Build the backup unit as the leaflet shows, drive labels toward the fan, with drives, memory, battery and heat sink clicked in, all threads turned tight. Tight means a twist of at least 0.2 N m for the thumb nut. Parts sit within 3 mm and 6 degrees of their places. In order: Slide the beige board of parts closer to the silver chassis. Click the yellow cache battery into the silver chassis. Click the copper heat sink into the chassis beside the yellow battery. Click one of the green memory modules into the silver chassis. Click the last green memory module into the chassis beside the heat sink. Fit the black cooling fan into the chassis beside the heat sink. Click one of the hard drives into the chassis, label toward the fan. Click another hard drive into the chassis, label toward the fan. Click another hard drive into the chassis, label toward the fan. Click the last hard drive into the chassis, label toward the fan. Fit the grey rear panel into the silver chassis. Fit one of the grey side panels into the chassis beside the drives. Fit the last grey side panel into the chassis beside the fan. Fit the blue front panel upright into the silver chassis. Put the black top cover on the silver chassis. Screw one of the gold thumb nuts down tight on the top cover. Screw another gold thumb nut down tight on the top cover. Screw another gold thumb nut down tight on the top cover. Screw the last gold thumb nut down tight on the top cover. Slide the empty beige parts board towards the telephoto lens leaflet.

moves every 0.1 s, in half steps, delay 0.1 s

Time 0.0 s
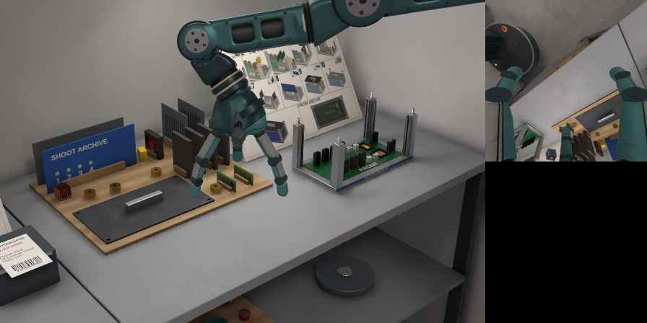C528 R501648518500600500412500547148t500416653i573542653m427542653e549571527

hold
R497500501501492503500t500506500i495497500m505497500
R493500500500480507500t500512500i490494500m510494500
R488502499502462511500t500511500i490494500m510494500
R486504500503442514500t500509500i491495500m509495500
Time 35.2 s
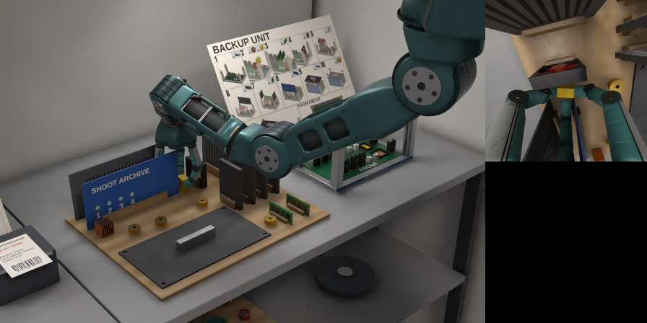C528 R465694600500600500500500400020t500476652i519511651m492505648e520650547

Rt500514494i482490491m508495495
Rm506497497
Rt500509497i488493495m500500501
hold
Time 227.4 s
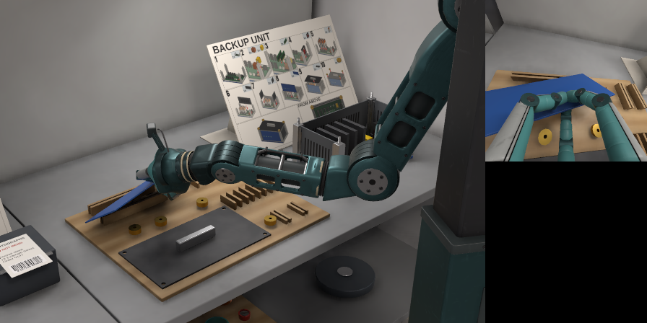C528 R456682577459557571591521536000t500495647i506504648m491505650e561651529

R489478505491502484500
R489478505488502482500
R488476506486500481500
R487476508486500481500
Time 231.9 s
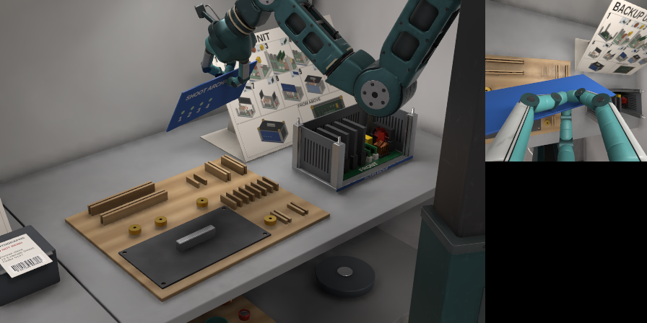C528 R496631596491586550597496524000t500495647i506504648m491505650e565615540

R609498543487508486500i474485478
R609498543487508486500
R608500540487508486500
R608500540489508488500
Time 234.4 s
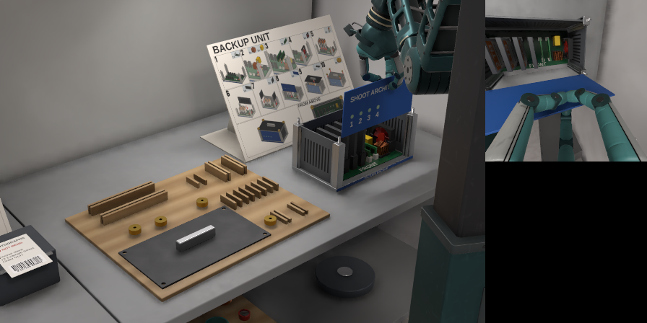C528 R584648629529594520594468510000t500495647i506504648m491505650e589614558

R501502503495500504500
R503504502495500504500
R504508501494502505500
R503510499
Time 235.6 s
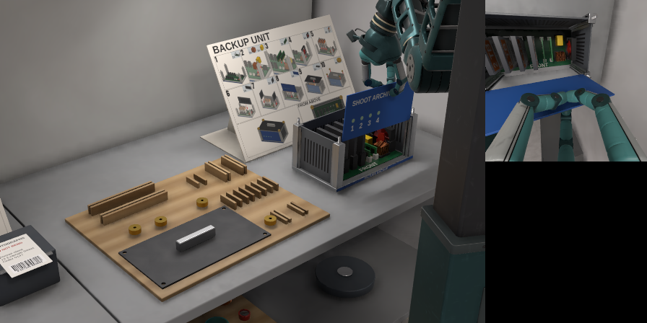C528 R585653629527595517595471511000t500495647i506504648m491505650e590614559

R496506499503502495500
R496510499
R495512497501500498500
R498510496
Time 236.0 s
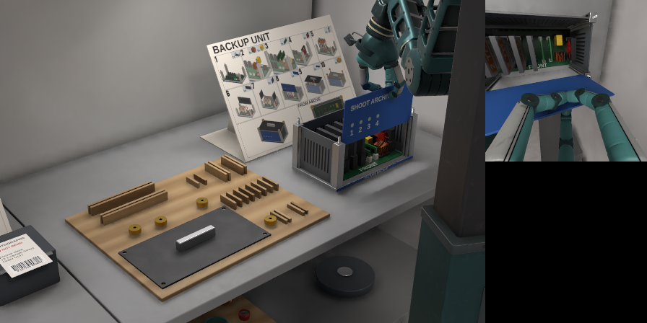C528 R584654629529594519594469510000t500495647i506504648m491505650e589614557

hold
hold
hold
R500514500
R500532500
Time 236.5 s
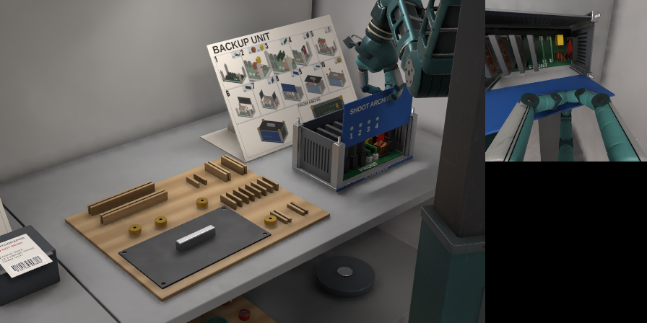C528 R584655628529594519594468510000t500495647i506504648m491505650e589615556

R501550498
R500558500502500501500
R499560497507500505500
R499554497513500509500
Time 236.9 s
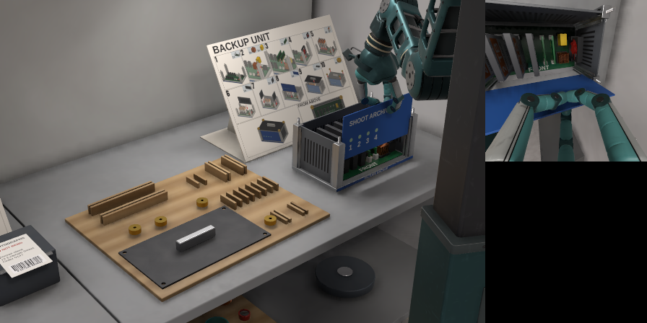C528 R584664629529594519594468510000t500495647i506504648m491505650e589615554

R502542497515498513500
R502534497517498514500
R501526498514500512500t500517488
R500520500510500507500
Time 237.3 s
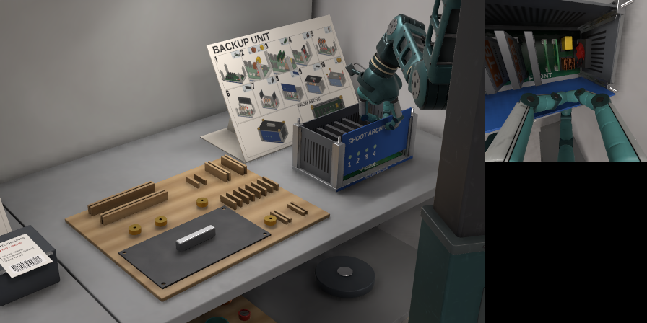C528 R584675628521593529597476507000t500495647i506503648m491505650e592618546

R500518500
R500518500
R498512499
hold
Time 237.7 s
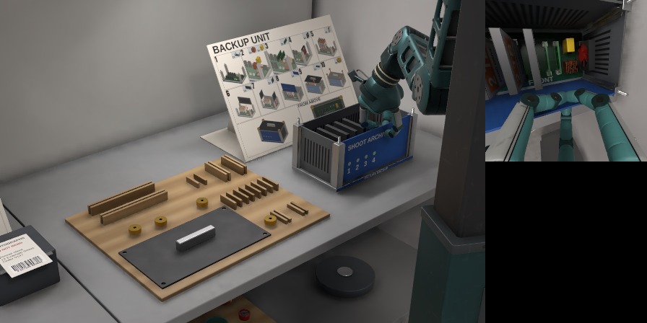C528 R584678628519593532597477507000t500495647i506503648m491505650e592619545

Rm529483475
hold
Rt500513492i480488484m523487483
Rt500505497i493496495m509495495
Rt500499500i501500500m500500501
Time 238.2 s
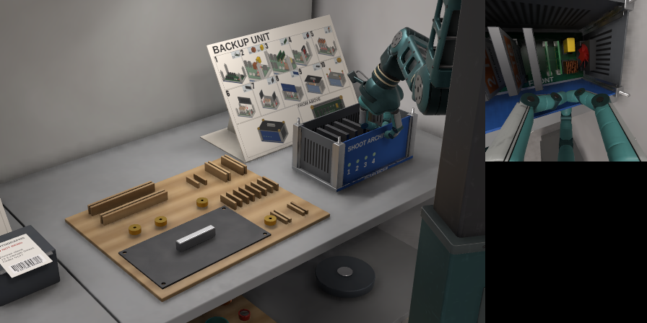C528 R584678628520593532597477507000t500495648i506504649m491505650e592619545

Rt500499500m499500500
R500504500t500498500i501501500m499500500
Rt500498500i501501500m499500499
Rt500498499i502501499m499501499
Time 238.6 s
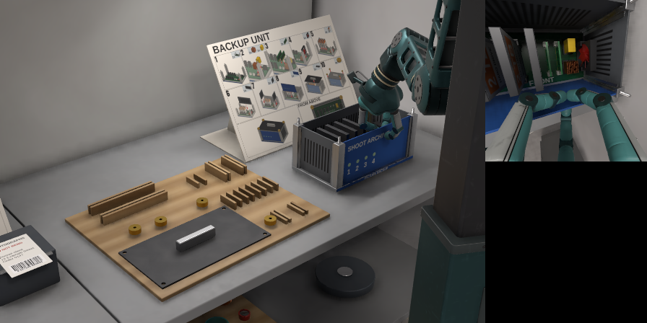C528 R584678628519593532597477507004t500492648i508505649m488507651e592619545

Rt500498499
Rt500499500
hold
R500496500
R500484500
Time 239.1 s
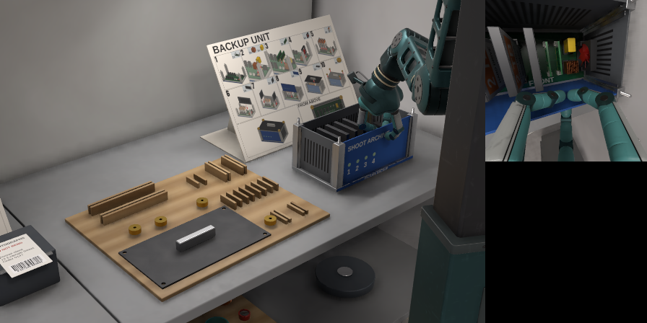C528 R584679628519593532597477507008t500490648i510506648m487507650e592619545

R500470500t500496501i504502501m497502501
R498454499t500487503i510506503m491505502
R493444493499500502500t500486503i511507503m491505502
R476444481t500489503i509505503m492504502
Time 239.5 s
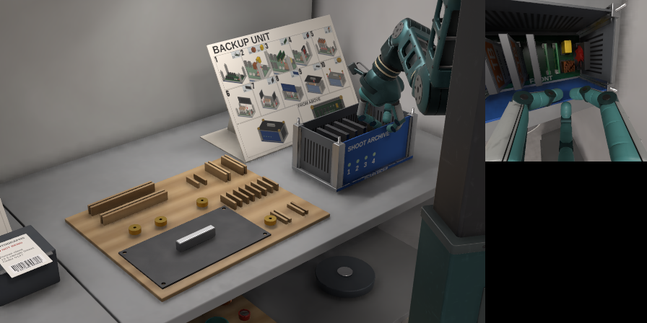C528 R584671628519593532597478507021t500482650i516509650m483510651e592619545

R458452469496500502500t500494502i506503502
R436464451493498503500
R422472441492498504500
R413482433491498503500t500499500
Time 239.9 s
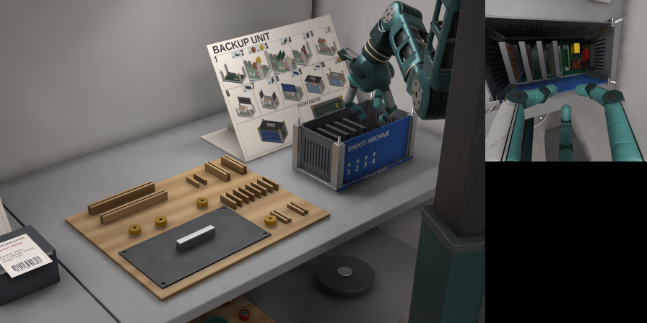C528 R574662620517594529598480508036t500474652i523513652m477513652e590619542

R412488434491498503500
R411494432492498504500t500499500
R410498433491498506500
R411502432491496506500
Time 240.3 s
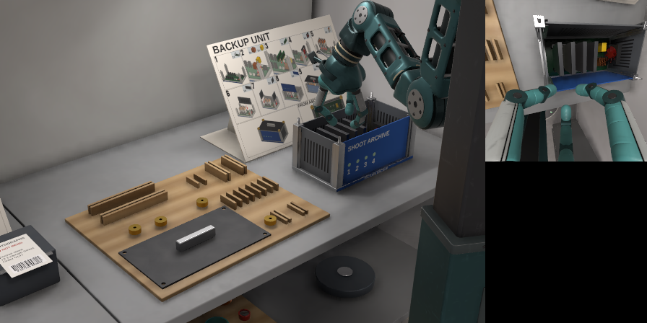C528 R556660606515596524598482510037t500473652i523513652m477513652e588620536

R412504434491496506500
R411508432491498506500
R411510432491498506500
R413512433491498506500
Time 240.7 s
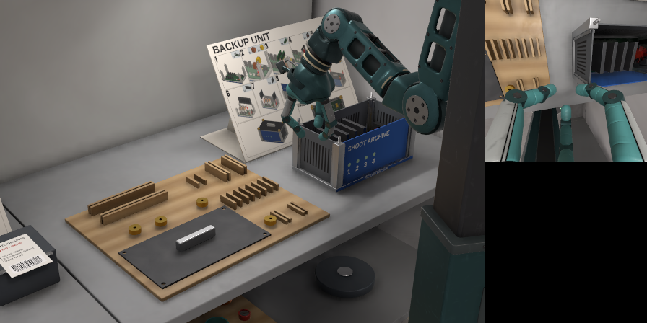C528 R538661592511598519598486513037t500473652i523513652m477513652e586621533

R412514434491498506500
R410516433491498506500
R410518433491496506500
R412520434491496506500
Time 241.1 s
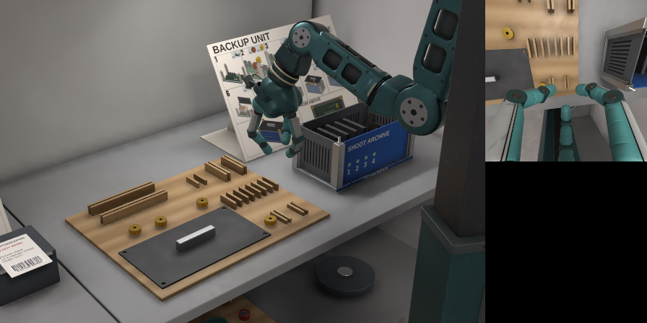C528 R519664578508599513598490515037t500473652i523513652m477513652e582620532

R413522435491498506500
R413526435493498507500
R414530434493498507500
R416534435491498506500
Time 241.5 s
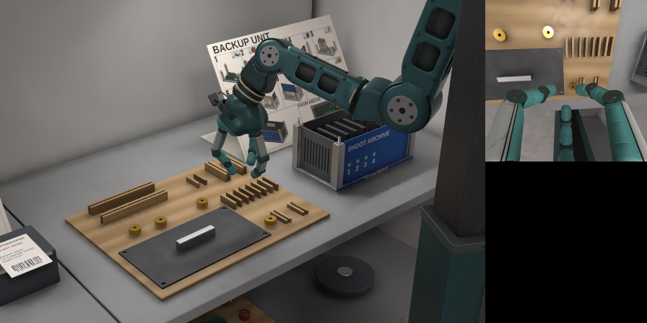C528 R502669564505600508598494518037t500473652i523513652m477513652e575619533

R417536438491498506500
R420542443493498507500
R427548447494498505500
R445552460495498504500
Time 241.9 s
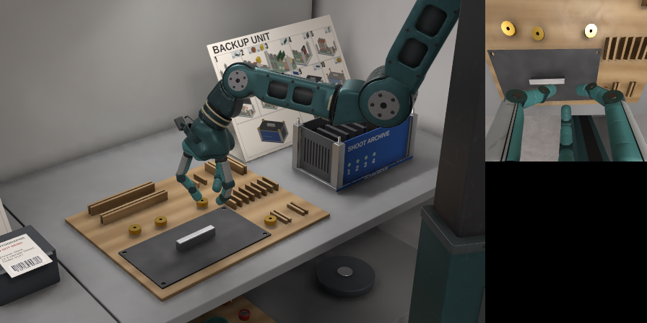C528 R485677551502600502598498519037t500473652i523513652m477513652e565617532

R463552472497498505500
R482542488
R495530497
R499514502
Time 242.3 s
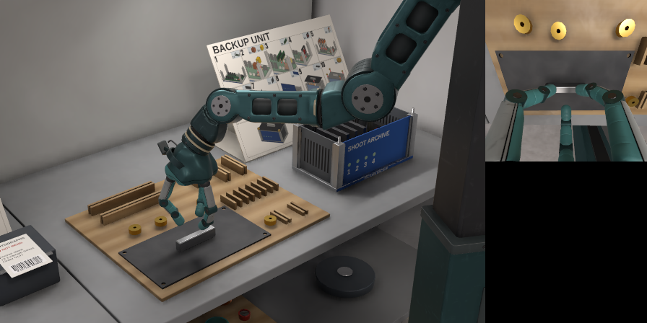C528 R478687546500600500598500520037t500473652i523513652m477513652e557613532

R502506501
hold
hold
R498510499
R498520499
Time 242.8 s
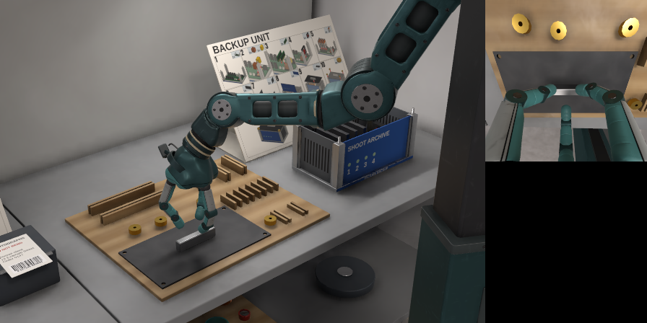C528 R478688546500600500598500520037t500473652i523513652m477513652e557613533

R498528499
R500530500t500503500i498499500m502499500
R500526500t500505500i496498500m504498500
R500520500t500501500i499499500m501499500
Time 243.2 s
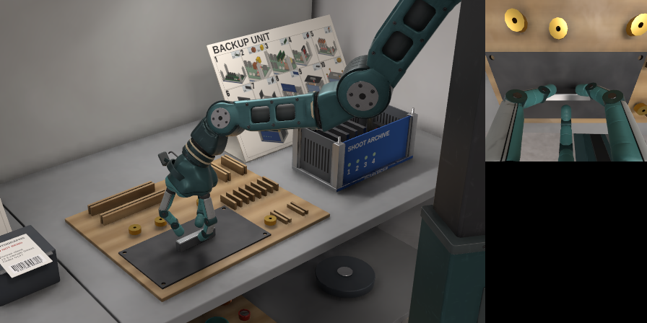C528 R478693546500600500598500520037t500473652i523513653m477513652e555612533

Rt500507498i490494496m510494496
R502504501t500501500i499499500m501499500
Rt500507497i491495496m509495496
Rt500514494i483490491m518490490
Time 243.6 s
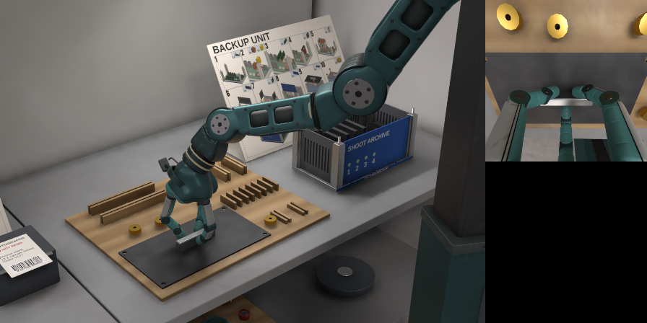C528 R478696546500600500598500520025t500479652i517510651m482510652e554612533

Rt500524487i472484480m529483479
Rt500523487i471483478m532482476
Rt500518489i475485480
hold
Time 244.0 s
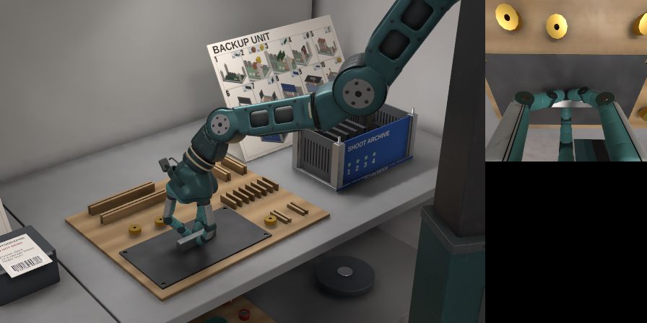C528 R478696546500600500598500520011t500490647i509505647m481511651e554612533

Rt500513491
hold
R500498500
R500488500
R500476500i479488482
R501470498
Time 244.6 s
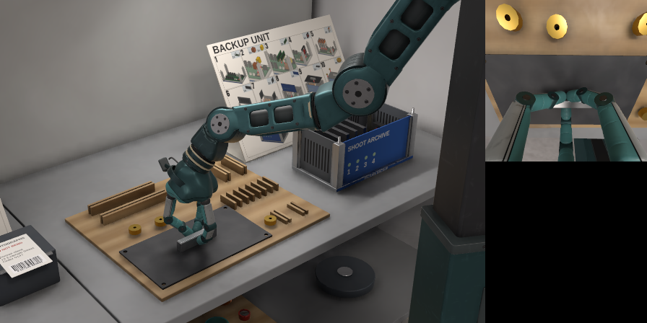C528 R478695546500600500598500520010t500491646i508505647m481511651e555612533

R501474498
R500482500t500511493
hold
hold
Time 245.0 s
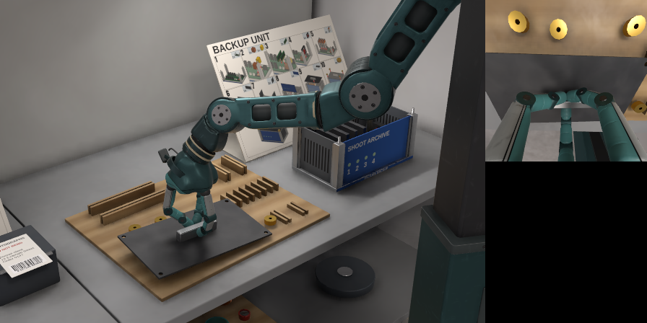C528 R478690546500600501598500520010t500492646i508505647m481511652e556613533

R500500500498500499500
hold
hold
R503482502
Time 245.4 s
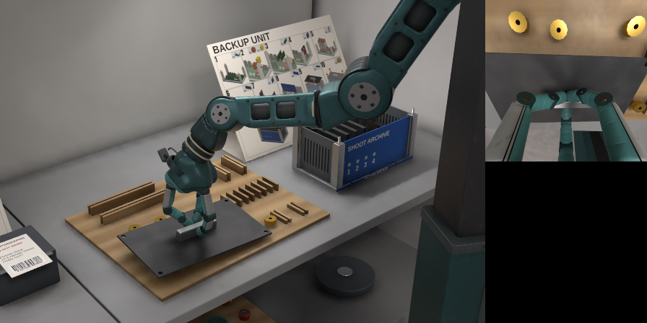C528 R478690546500600500598500520010t500492646i508505647m481511652e556613533

R509466508
R523448523
R542438538
R561432556499500497500
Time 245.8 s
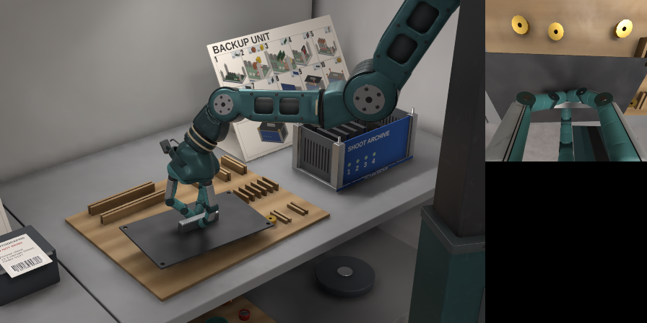C528 R480685548500600500598500520010t500492646i508504647m481511652e560614533

R571436566
R577442572498500496500
R580450574499500494500
R580454577m534480475
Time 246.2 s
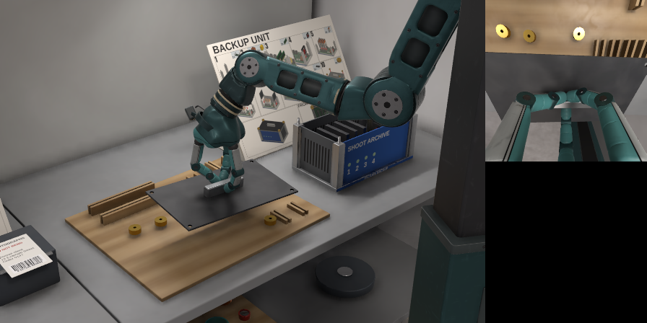C528 R493672560501600499598499520010t500492645i508504647m481511652e569617535

R582458578
R583462577498500496500
R585464578
R583466581499500494500
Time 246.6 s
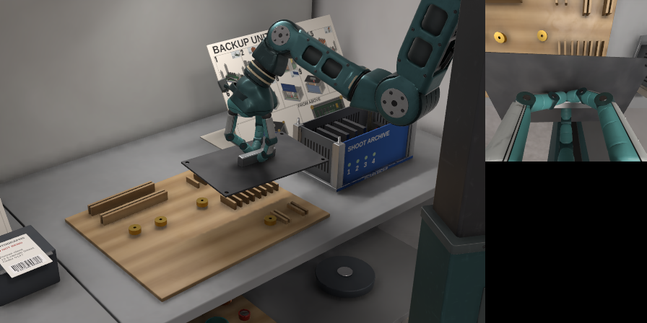C528 R510663576503600499598498520009t500492645i508504647m481511652e575618538

R584468582
R584470582499498494500
R585474581
R585476581
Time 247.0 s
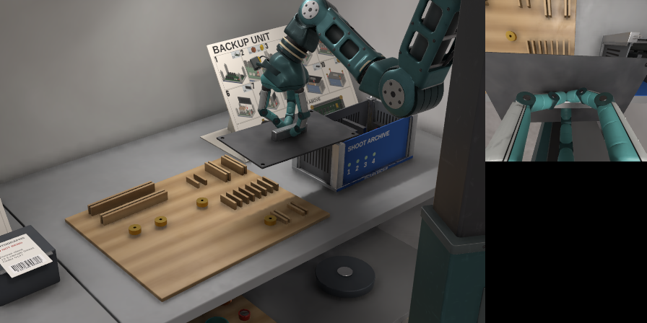C528 R529656594505600498598495521009t500492645i508504647m481511652e578617547

R585478581498500496500
R587480582499500494500
R586484583
R587492582501500496500
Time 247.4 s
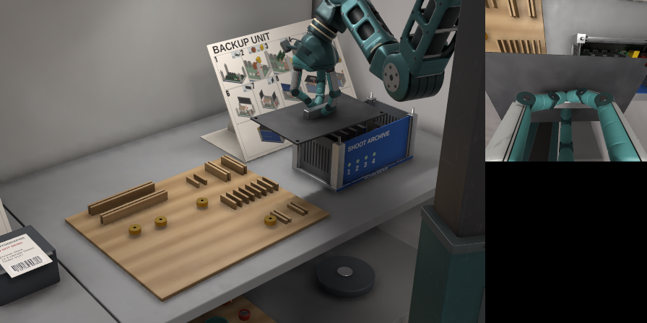C528 R544653609507600497598494521009t500492645i508504647m481511652e580614555

R585496581501500496500
R580506574
R573514567499500497500
R555528550499500497500
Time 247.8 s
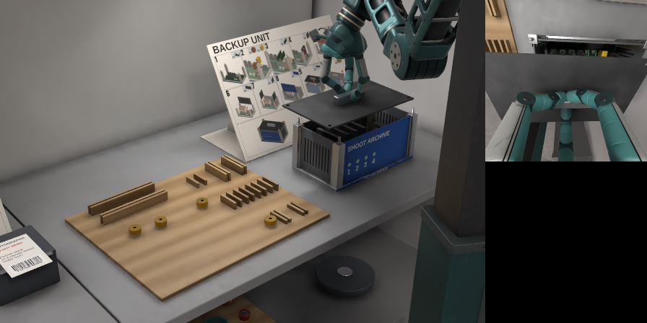C528 R562652625509600497597492521009t500492645i508504647m481511652e585609567

R535536534
R517536517
R505528506501500498500
R500516500
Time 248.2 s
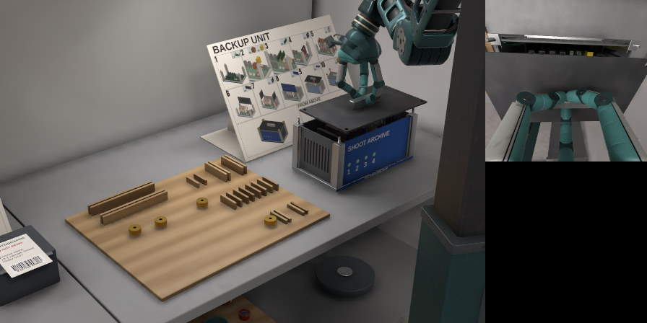C528 R570660633510599496597491521009t500492645i508504647m481511652e588605573

hold
hold
hold
R492502509
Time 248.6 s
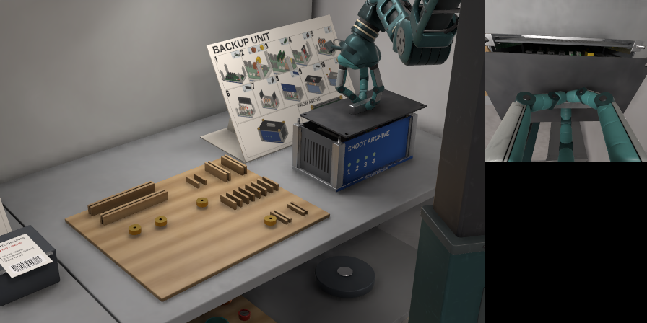C528 R570661633511599497597490521009t500492645i508504647m481511652e588605573

R485506519
R481506521498498499500
R483506517
R490508510
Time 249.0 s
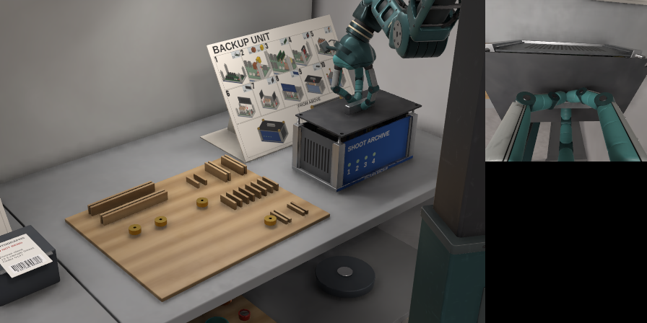C528 R567663636511599496597490522009t500492645i508504647m481511652e586603576

R497510505
R500512500
R500512500
hold
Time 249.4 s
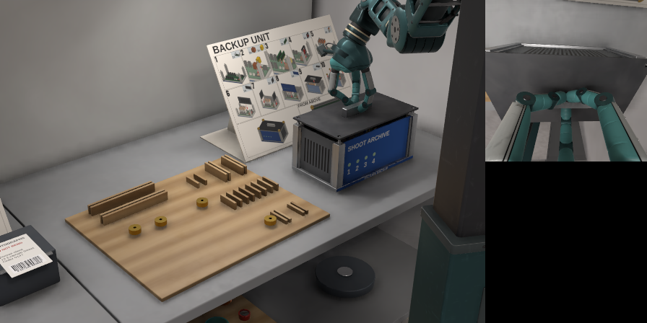C528 R566666637511599496597490522009t500492645i508504647m481511652e585601578

hold
R500498500
hold
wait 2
R500504500
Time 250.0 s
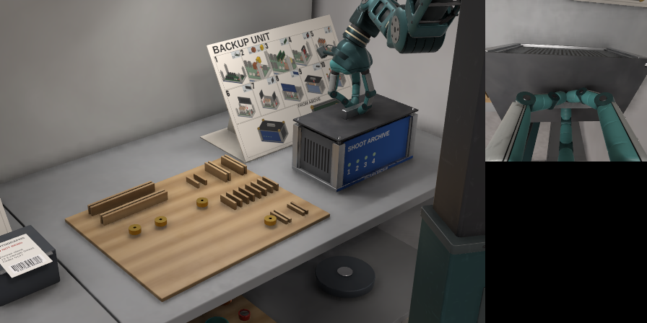C528 R566666637511599496597490522009t500492645i508504647m481511652e585601578

R500510500
R500512500
R500510500
R500506500
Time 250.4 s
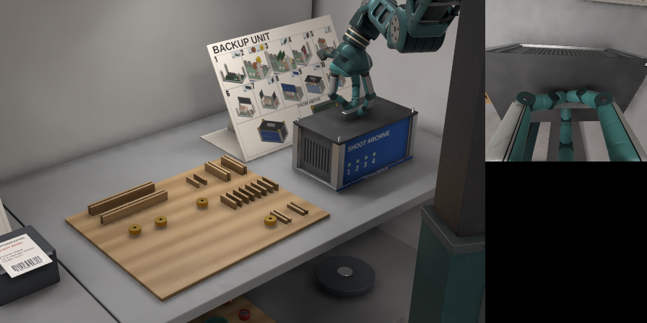C528 R566668637511599496597490522009t500492645i508504647m481511652e585601578

hold
hold
R499500502
hold
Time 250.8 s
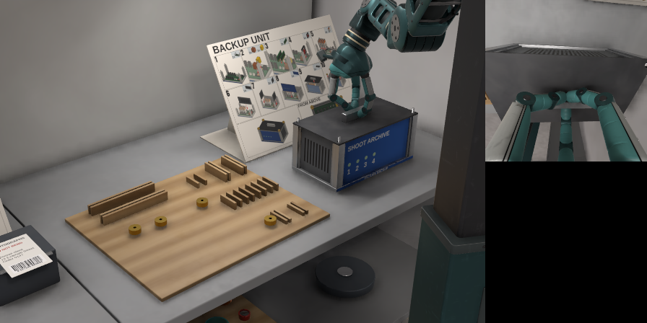C528 R566668637511599496597490522009t500492645i507504646m481511652e585600579

hold
hold
R500498500
hold
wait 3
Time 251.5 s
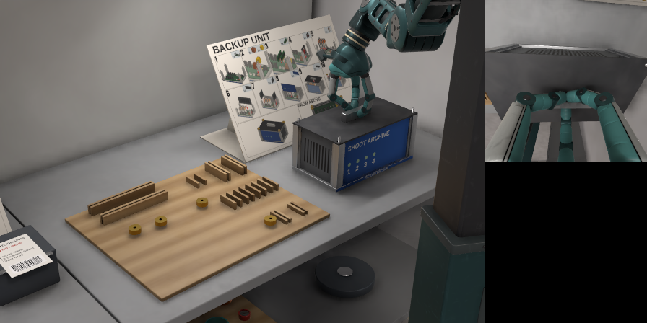C528 R566668638511599496597490522009t500492645i507504647m481511652e585600579

R500500500t500508495i483490487m531482479
Rt500497501i496498497m517490490
Rt500485506i511506504m502499499
Rt500482507i515509506m497502501
Rt500482507i517510507m496502501
Rt500491503i510506504
Rt500498500i503502501
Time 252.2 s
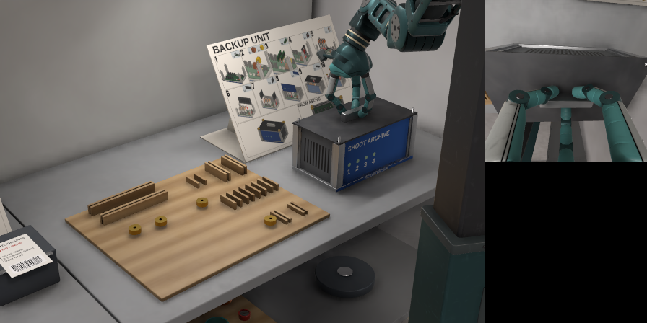C528 R566668638511599496597490522032t500475652i520512652m478513652e585600579

Rt500499500
R499494497m501500500
R501480496t500499500m500500499
R497466493t500499500m499500500
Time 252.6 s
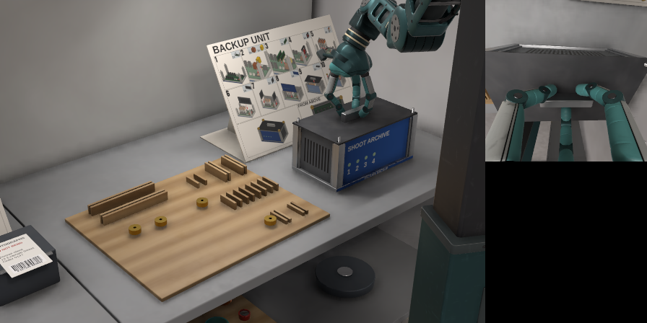C528 R566667637511599496597490522037t500473653i524514653m477513653e585601579

R495458489500498500500
R482462473500492500500
R467472453499488502500
R451484430498484503500
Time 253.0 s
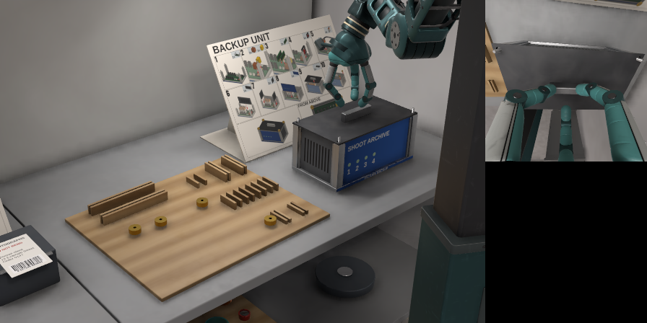C528 R564660634511599497596490525038t500472653i524514653m476514653e585603576

R441494416499480504500
R435506407499478504500
R434514406499478504500
R437518408497478505500
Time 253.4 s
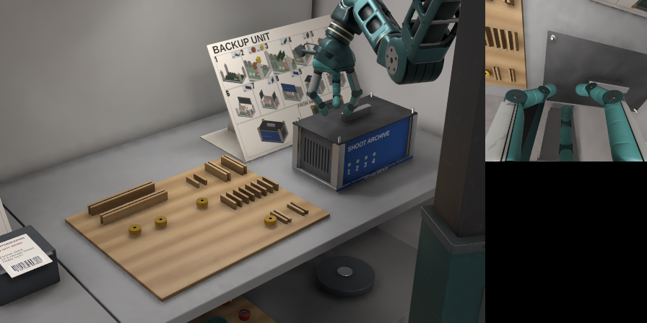C528 R552659616508600498592493538038t500472653i524514653m476514653e582611563

R437522408498478506500
R439528409499478504500
R438532411499478504500
R438534411499478504500
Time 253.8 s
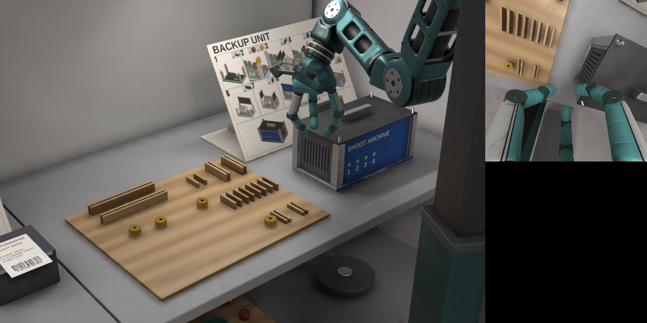C528 R539664598506600499585496552038t500472653i524514653m476514653e580616550

R438538411498480506500
R441544413498480506500
R443548417501480506500
R447554422501480506500
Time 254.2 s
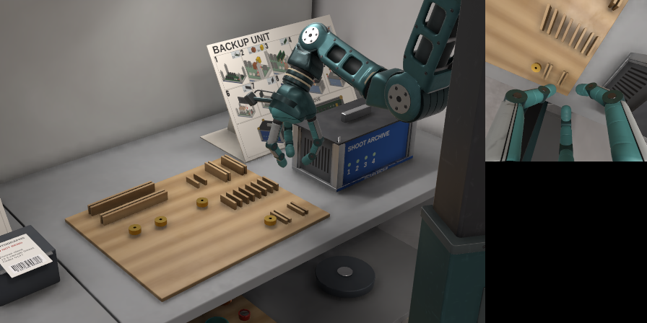C528 R525673578503600500575498566038t500472653i524514653m476514653e579619539

R451562427499482504500
R459564443499486504500
R471562461501490503500
R485550480
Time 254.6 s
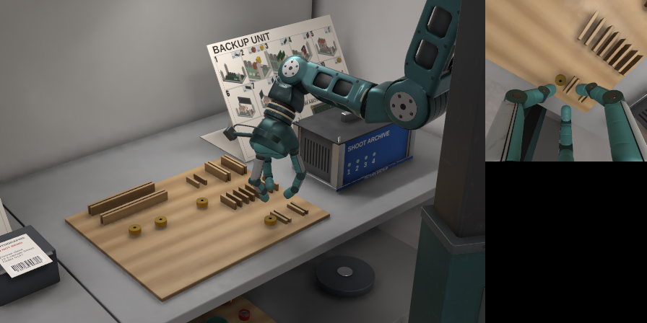C528 R517684566501600500568499573038t500472653i524514653m476514653e578619536

R496538492
R499522497
hold
hold
